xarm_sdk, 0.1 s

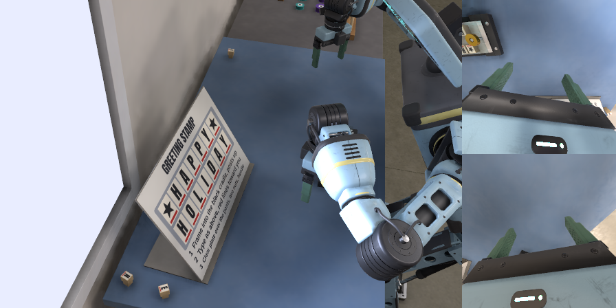R 404 -296 132, 0 1 -100, -73 -69 -1, 100. L 395 279 133, 0 -1 -100, 31 95 -1, 100. Base. Camera 440 1144 1033, 14 -71 -69, -98 -21 2
right.set_servo_cartesian([404.3, -296.0, 131.7, -179.5, 0.4, -46.7])
right.set_gripper_position(771)
left.set_servo_cartesian([394.8, 279.5, 132.6, -179.4, 0.2, 161.9])
left.set_gripper_position(772)
base.move(0.0, 0.0, 0.0)

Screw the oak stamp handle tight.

right.set_servo_cartesian([404.3, -296.2, 131.9, -179.7, 0.3, -46.7])
left.set_servo_cartesian([399.9, 298.5, 131.6, -179.4, 0.2, 163.9])
base.move(0.0, -0.2, 0.0)
